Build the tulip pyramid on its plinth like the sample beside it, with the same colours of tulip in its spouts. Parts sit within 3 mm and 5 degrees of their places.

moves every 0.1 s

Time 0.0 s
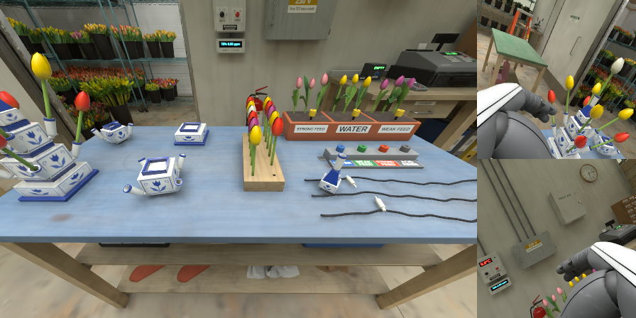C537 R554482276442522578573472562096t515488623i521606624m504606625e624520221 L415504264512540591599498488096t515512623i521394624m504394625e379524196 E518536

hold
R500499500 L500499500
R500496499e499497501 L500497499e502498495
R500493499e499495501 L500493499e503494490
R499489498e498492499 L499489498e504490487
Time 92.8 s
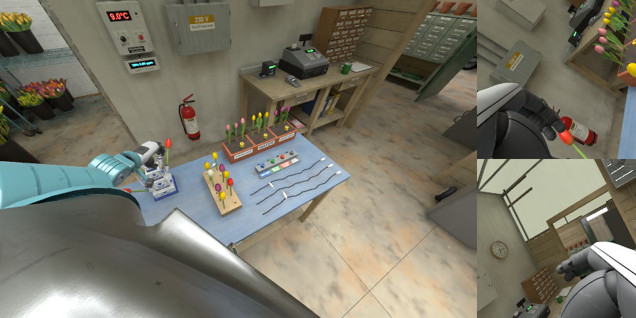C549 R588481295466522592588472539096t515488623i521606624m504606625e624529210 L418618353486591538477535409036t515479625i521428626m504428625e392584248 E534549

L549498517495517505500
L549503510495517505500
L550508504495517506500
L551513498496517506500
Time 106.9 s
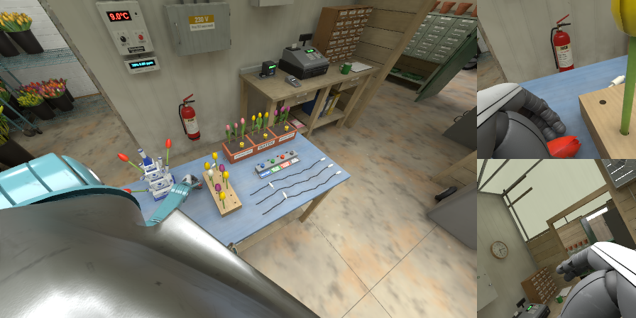C549 R588481295466522592588472539096t515488623i521606624m504606625e624529210 L441689369538588529561500421032t515477624i521430625m504430625e434613272 E534549

hold
Lt500497500i500502500m500503500
Lt500495500i500505500m500505500
Lt500495500m500505500
Lt500495500i500505500m500505500
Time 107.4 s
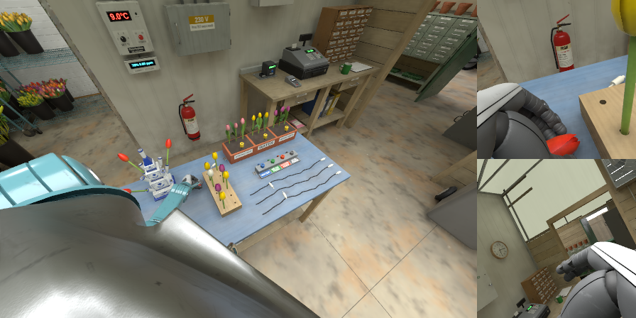C549 R588481295466522592588472539096t515488623i521606624m504606625e624529210 L441689369538588529561500421024t515473624i521434625m504434626e435613272 E534549

Lt500501500i500505500m500501500
Lt500501500i500505500
Lt500497499i500501499m500502499
Lt500494499
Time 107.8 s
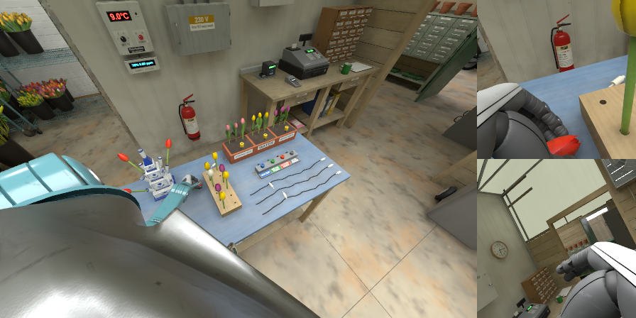C549 R588481295466522592588472539096t515488623i521606624m504606625e624529210 L441689369538588529561500421023t515474625i521438626m504435626e435613272 E534549

L499499500
L496490498i500501500
L492480495
L491474492m500502499
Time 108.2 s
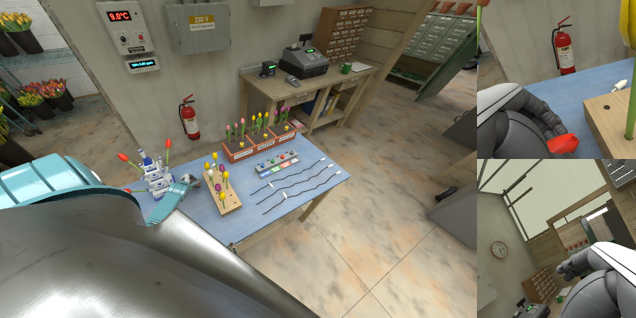C549 R588481295466522592588472539096t515488623i521606624m504606625e624529210 L440686368538588529561500421021t515472624i521436625m504435625e432612269 E534549

L491472492
L491474493
L492479495
L496488497
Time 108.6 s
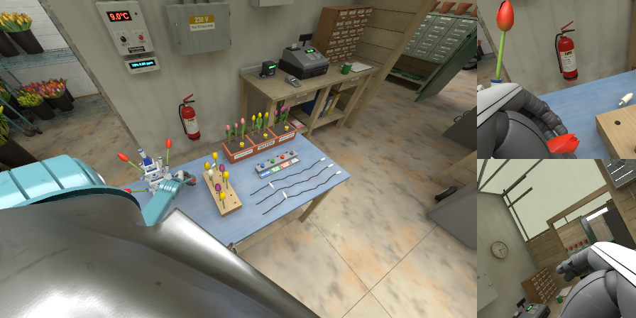C549 R588481295466522592588472539096t515488623i521606624m504606625e624529210 L436675365538588529561500421021t515471624i521436625m504435625e426611262 E534549

hold
hold
hold
L500489495499504500500
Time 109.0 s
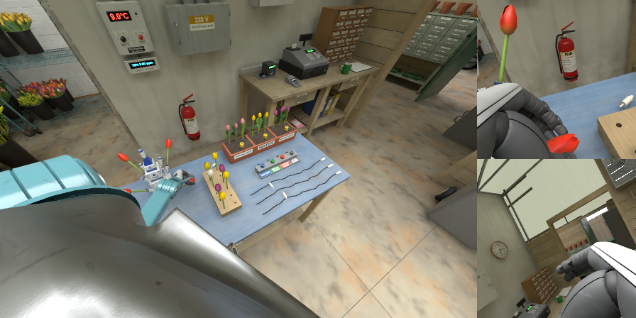C549 R588481295466522592588472539096t515488623i521606624m504606625e624529210 L436673365538588529561500421020t515471624i521436625m504435625e425610262 E534549

L501477489497509500500e468487493
L503467483495513499500e454478493
L505463478493516498500
L505463476493518498500
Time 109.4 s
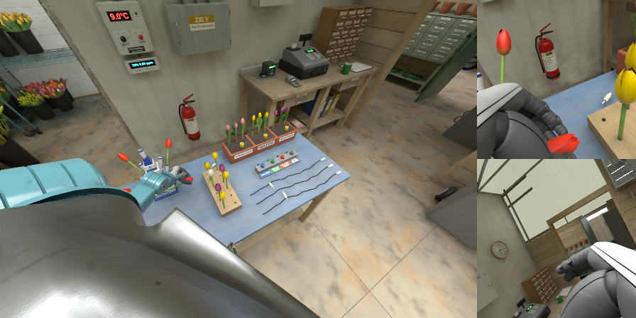C549 R588481295466522592588472539096t515488623i521606624m504606625e624529210 L438659356544589514543493410020t515471624i521436625m504435625e409602259 E534549

L506468475493519498500
L507477475492519498500
L506488475492518498500
L505501476493518498500
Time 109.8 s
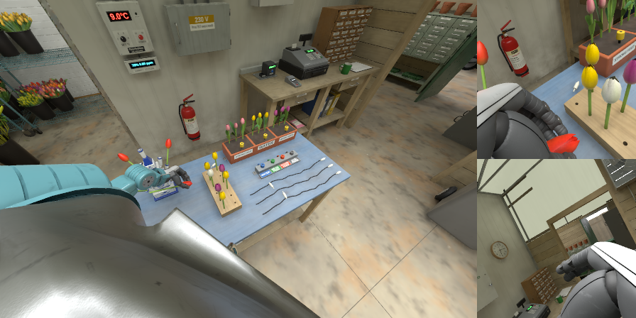C549 R588481295466522592588472539096t515488623i521606624m504606625e624529210 L440651346546588495521483404020t515471624i521436625m504435625e392587261 E534549

L506512476493518498500
L507524475492518498500
L507533475492518498500
L506537477493517499500
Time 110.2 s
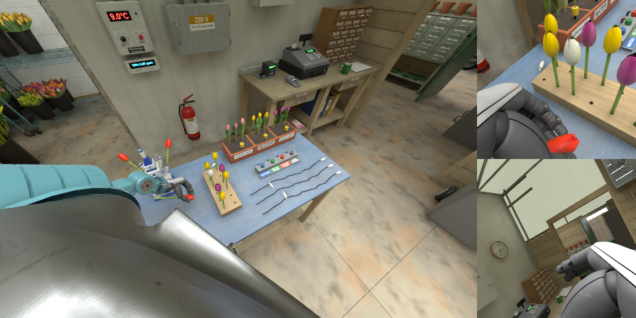C549 R588481295466522592588472539096t515488623i521606624m504606625e624529210 L443660334544585473494472404020t515471624i521436625m504435625e386580269 E534549

L505537479494516499500
L504531486496512499500
L502524494498507499500
L501513498499503500500
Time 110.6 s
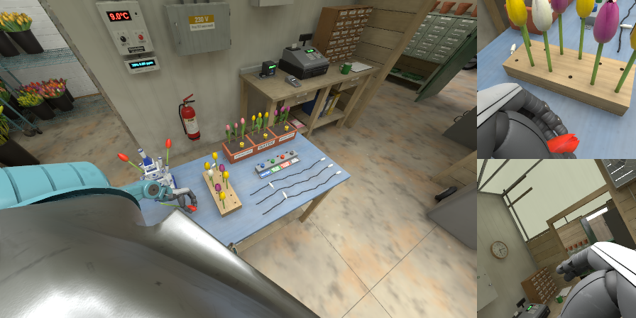C549 R588481295466522592588472539096t515488623i521606624m504606625e624529210 L444674328539582459476466409020t515471624i521436625m504435625e389582276 E534549

L500504499499501500500
L500500500
hold
L500501500501500500500
L500507499504500499500
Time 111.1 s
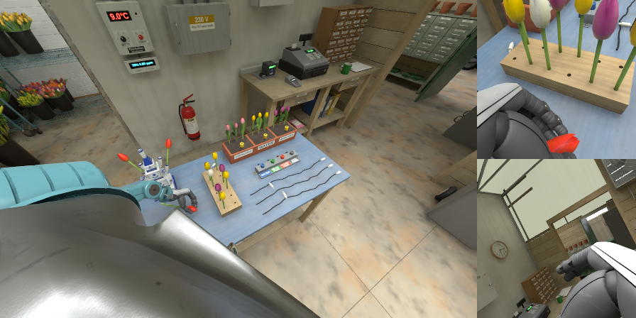C549 R588481295466522592588472539096t515488623i521606624m504606625e624529210 L445674328539582459476466409020t515471624i521436625m504435625e389583276 E534549

L499514499506499499500
L499517499508499498500
L500517498508499498500
L500517498508499498500
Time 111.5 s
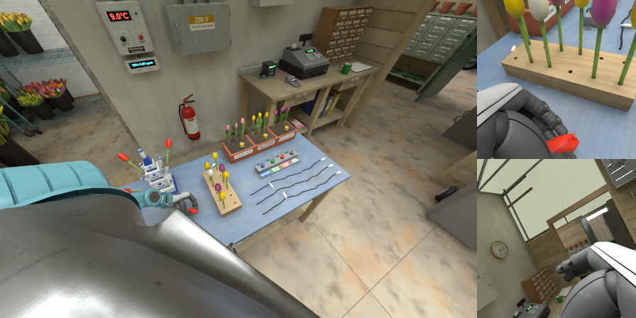C549 R588481295466522592588472539096t515488623i521606624m504606625e624529210 L444681327542585468476477406020t515471624i521436625m504435625e393588272 E534549

L500517499509500498500
L500516499508500498500
L500514499507500499500
L500508499
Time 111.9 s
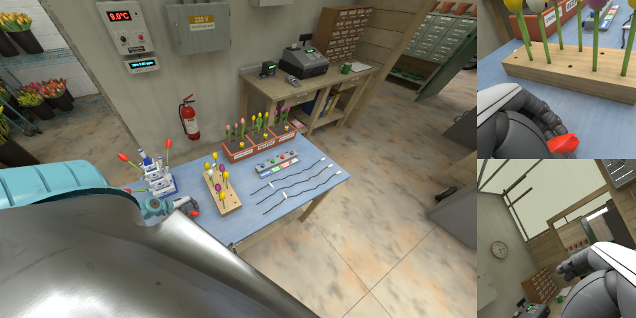C549 R588481295466522592588472539096t515488623i521606624m504606625e624529210 L445688327544587478476488404020t515471624i521436625m504435625e399595266 E534549

L500503499502500500500t500498500m500501500
Lt500499500
Lt500501500i500499500m500499500
Lt500501500i500498500
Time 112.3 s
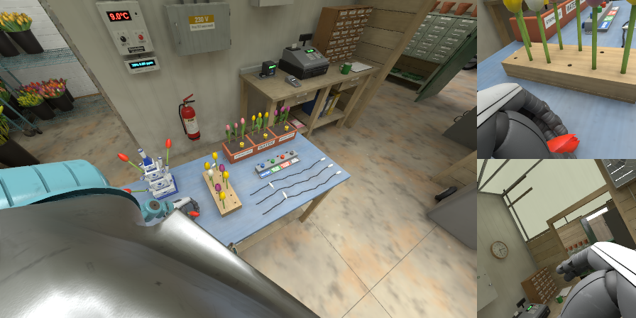C549 R588481295466522592588472539096t515488623i521606624m504606625e624529210 L445689327544587480476490403021t515472625i521436625m504435625e400596265 E534549

Lt500502500i500497500m500497500
Lt500503500i500497500m500497500
Lt500506500i500494500m500494500
Li500494500
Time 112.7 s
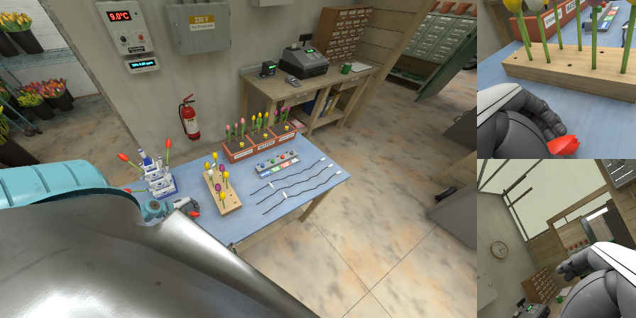C549 R588481295466522592588472539096t515488623i521606624m504606625e624529210 L444689327544587480476490403028t515475625i521433625m504431625e400596265 E534549

hold
hold
hold
hold
L497489502
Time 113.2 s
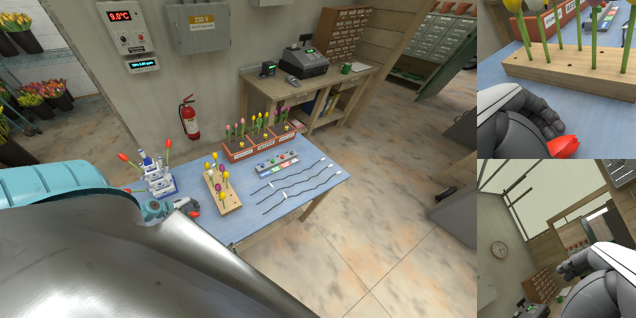C549 R588481295466522592588472539096t515488623i521606624m504606625e624529210 L444689327544587480476490403035t515478625i521428625m504428625e400596265 E534549

L494478503499501501500
L496477504498504504500
L501482503497507507500
L505489503496511510500
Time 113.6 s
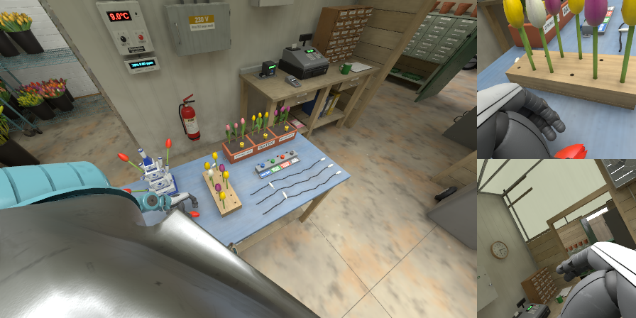C549 R588481295466522592588472539096t515488623i521606624m504606625e624529210 L443680328538589476471486405035t515478625i521428625m504428625e391587271 E534549

L508496503495513511500
L509499504495513513500
L509500503496513514500
L509500501499511515500
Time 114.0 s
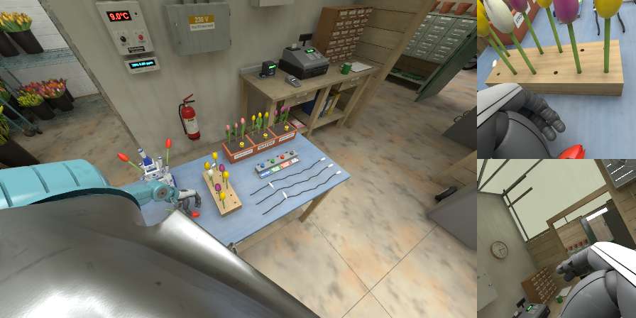C549 R588481295466522592588472539096t515488623i521606624m504606625e624529210 L445679329518592465459475412035t515478625i521428625m504428625e392586280 E534549

L509499499502508516500
L509498497506504516500
L509497497509501516500
L507497497512499515500
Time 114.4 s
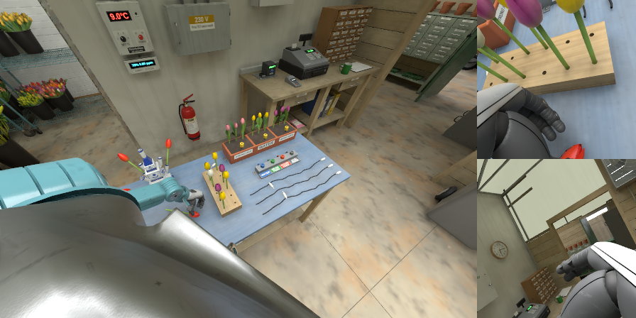C549 R588481295466522592588472539096t515488623i521606624m504606625e624529210 L449679328490595470459469414035t515478625i521428625m504428625e397592277 E534549

L507497496513498515500
L507498495513498515500
L507498496513498515500
L507498496513498515500
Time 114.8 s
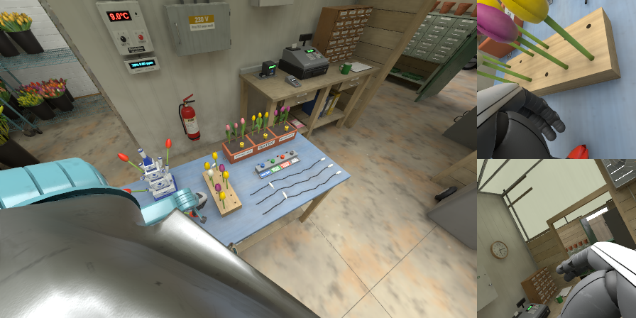C549 R588481295466522592588472539096t515488623i521606624m504606625e624529210 L451678327473595485466476409035t515478625i521428625m504428625e404600268 E534549

L507498496513498514500
L507498496513499514500
L507498496513499515500
L507498496513498515500
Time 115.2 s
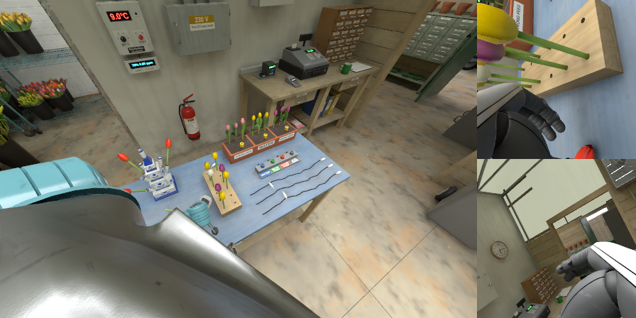C549 R588481295466522592588472539096t515488623i521606624m504606625e624529210 L453677326451587503473489404035t515478625i521428625m504428625e414606261 E534549

L507498497512498514500
L506499497510499512500
L504499498508499508500
L502500499504499504500
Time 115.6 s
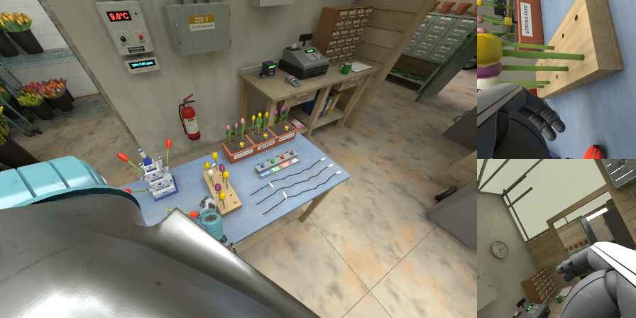C549 R588481295466522592588472539096t515488623i521606624m504606625e624529210 L455676325437576514477499403035t515478625i521428625m504428625e423609258 E534549

hold
hold
hold
L494507502500499500500
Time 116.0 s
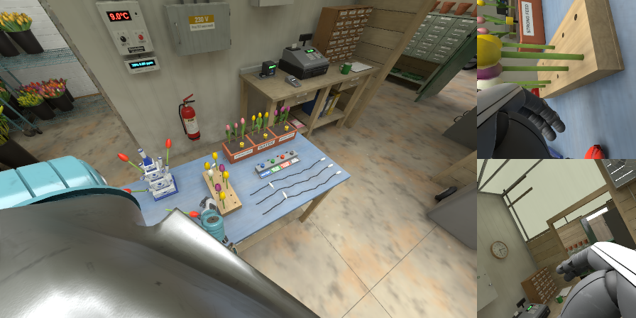C549 R588481295466522592588472539096t515488623i521606624m504606625e624529210 L455676325436575515478500403035t515478625i521428625m504428625e424610258 E534549

L488514504500497500500t500498500i500502500m500502500
L486517505500497500500t500495499m500501500
L487517504500498500500t500498500m500502500
L487518503i500501500
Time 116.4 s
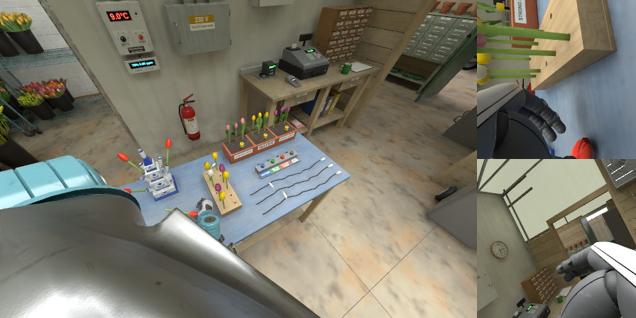C549 R588481295466522592588472539096t515488623i521606624m504606625e624529210 L449683327435575512481500402031t515475624i521430625m504429625e424610259 E534549

L488517502
L490515502
L492513502
L495507501e499500505
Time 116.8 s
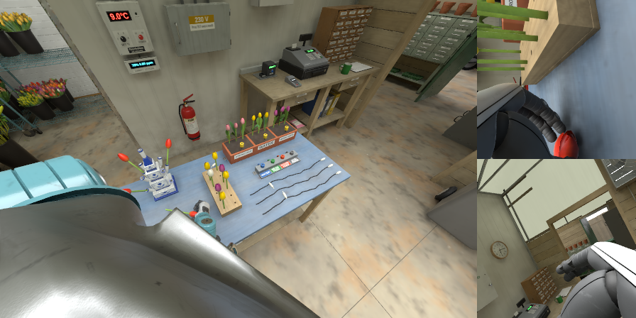C549 R588481295466522592588472539096t515488623i521606624m504606625e624529210 L445689327435575512481500402031t515476625i521430625m504430625e424610261 E534549

hold
L500500500
Lt500497500i500502500m500503500
Lt500495500i500504500m500505500
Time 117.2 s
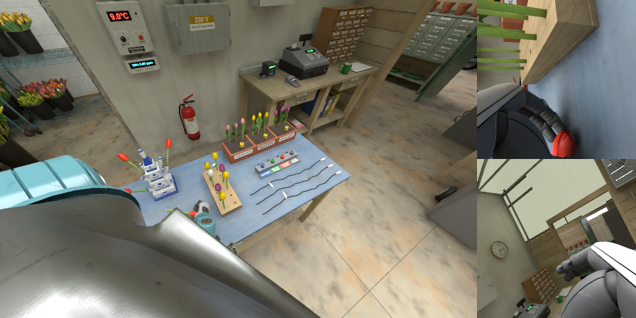C549 R588481295466522592588472539096t515488623i521606624m504606625e624529210 L445690328435575512481500402029t515475625i521431625m504431625e424610262 E534549

Lt500495500i500504500
Lt500495500i500505500m500505500
Lt500500499i500505500m500501500
Lt500497499i500501500
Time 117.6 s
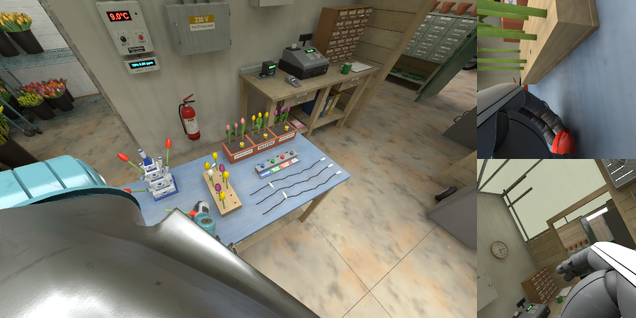C549 R588481295466522592588472539096t515488623i521606624m504606625e624529210 L445689328435575512481500402023t515473625i521435626m504435626e424610262 E534549

L501499500t500496498
L506491499t500494499i500500499m500501499
L513482497i500502499
L516476496t500497500m500502499
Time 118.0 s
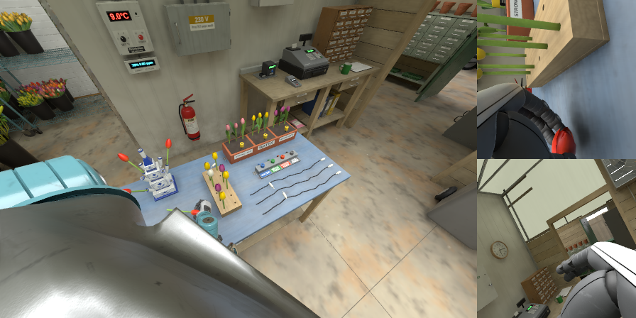C549 R588481295466522592588472539096t515488623i521606624m504606625e624529210 L448686327435575512481500402022t515471624i521434625m504434625e424610261 E534549

L517475496
L515478497
L513482498
L507489499
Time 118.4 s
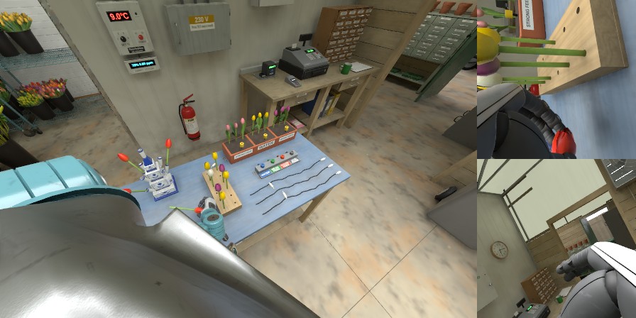C549 R588481295466522592588472539096t515488623i521606624m504606625e624529210 L455676326435575512481500402022t515471624i521434625m504435625e424610259 E534549

hold
L500500500
hold
L499499500
L493491501501499497500
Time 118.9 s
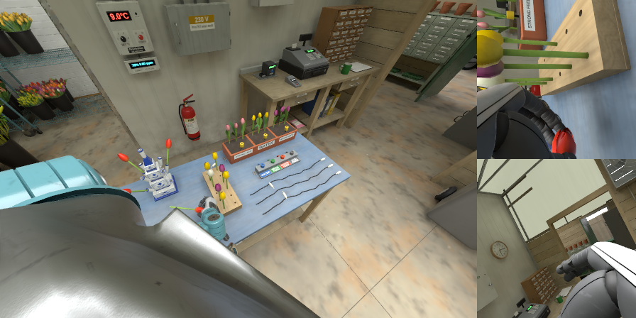C549 R588481295466522592588472539096t515488623i521606624m504606625e624529210 L455675326435575512481500402022t515471624i521435625m504435625e425610258 E534549

L486482502501498492500
L477474503502498488500e462482494
L471470504503498485500
L469468505503498483500
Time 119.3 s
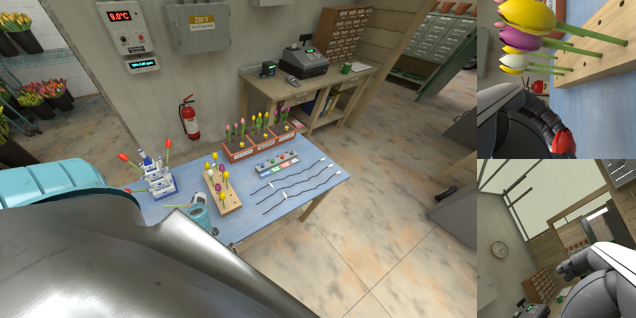C549 R588481295466522592588472539096t515488623i521606624m504606625e624529210 L448667327445583513484505401021t515471624i521435625m504435625e410603256 E534549

L470468506503498483500
L474467509503498483500
L478468512503498483500
L483468515503498483500
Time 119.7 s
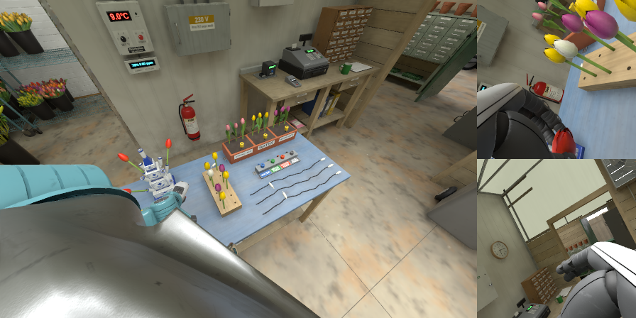C549 R588481295466522592588472539096t515488623i521606624m504606625e624529210 L436652331471594516489513401021t515471624i521435625m504435625e394588253 E534549

L488469518504497483500e477471502
L493469521504497483500e482476506
L497469524503498483500
L501469526503498483500
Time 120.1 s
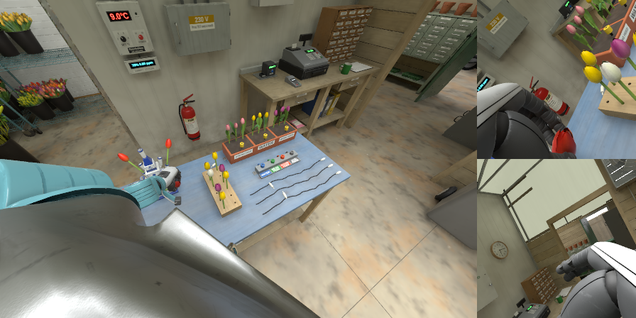C549 R588481295466522592588472539096t515488623i521606624m504606625e624529210 L433640338493598519496519402021t515471624i521435625m504435625e385577255 E534549

L504470528503498483500
L503474527503498484500e499499506
L500481524503498486500e502504502
L496494516502498489500
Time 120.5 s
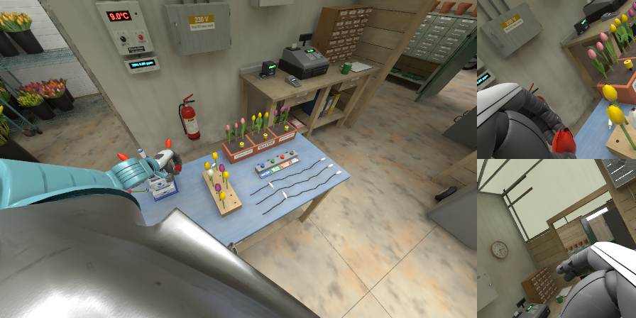C549 R588481295466522592588472539096t515488623i521606624m504606625e624529210 L435628350516596523504523403021t515471624i521435625m504435625e384575258 E534549

L494505508502499493500
L496506503
hold
L500501500
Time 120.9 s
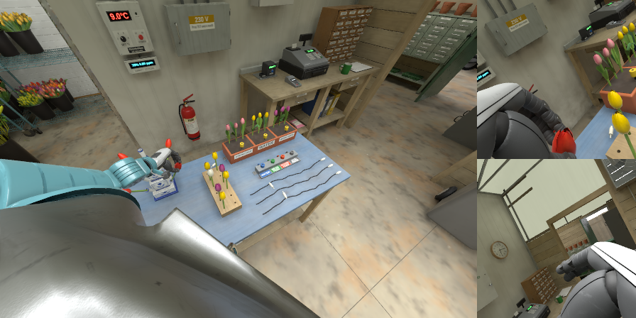C549 R588481295466522592588472539096t515488623i521606624m504606625e624529210 L434628353524594526507525403021t515471624i521435625m504435625e384576257 E534549

hold
L499501500
L498504501
L496507501
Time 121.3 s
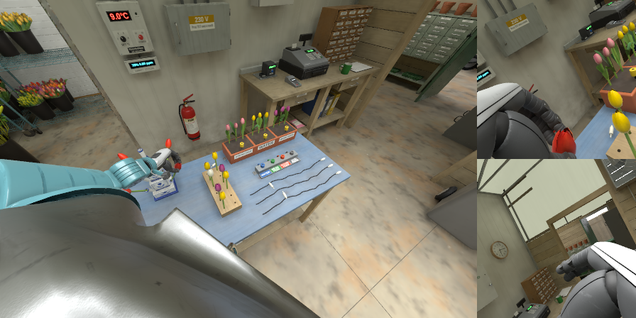C549 R588481295466522592588472539096t515488623i521606624m504606625e624529210 L434629353524594526507525403021t515471624i521435625m504435625e384576257 E534549

L495509501
L495509501
L497506501
hold
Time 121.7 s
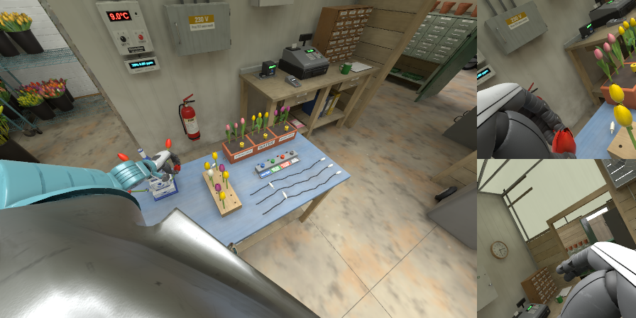C549 R588481295466522592588472539096t515488623i521606624m504606625e624529210 L432632354524594526507525403021t515471624i521435625m504435625e385577257 E534549

hold
hold
L497504501
L494509501
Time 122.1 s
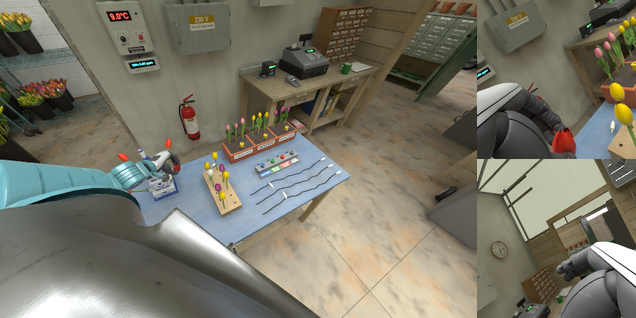C549 R588481295466522592588472539096t515488623i521606624m504606625e624529210 L431634354524594526507525403021t515471624i521435625m504435625e385577257 E534549

L493512502
L493512502
L494511502
L495509502501500499500
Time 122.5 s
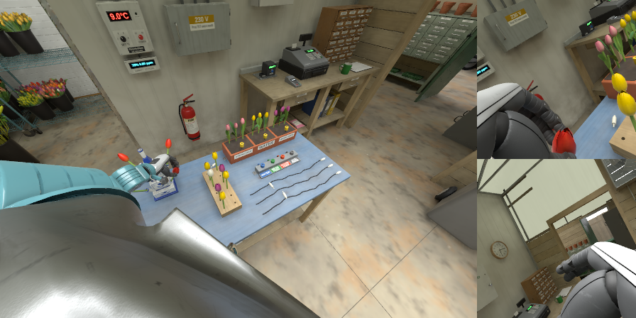C549 R588481295466522592588472539096t515488623i521606624m504606625e624529210 L428639355524594526507525403021t515471624i521435625m504435625e386578257 E534549

L497506501
L499502500m500501500
Lt500499500i500501500m500501500
Lt500501500i500499500m500499500
Lt500502500i500498500m500498500
Lt500502500i500497500m500497500
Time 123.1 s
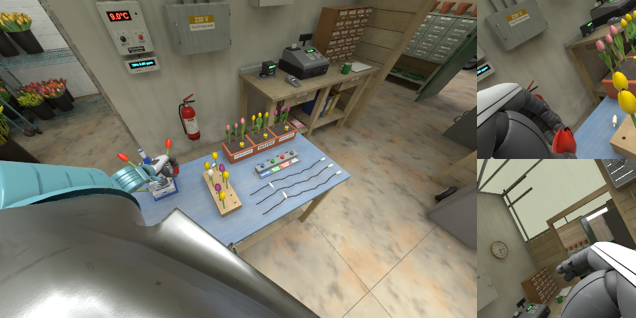C549 R588481295466522592588472539096t515488623i521606624m504606625e624529210 L428640355524593527508526404023t515472624i521434625m504434625e386579257 E534549

Lt500503500i500497500m500497500
hold
Lt500502500i500499500
Lm500499500
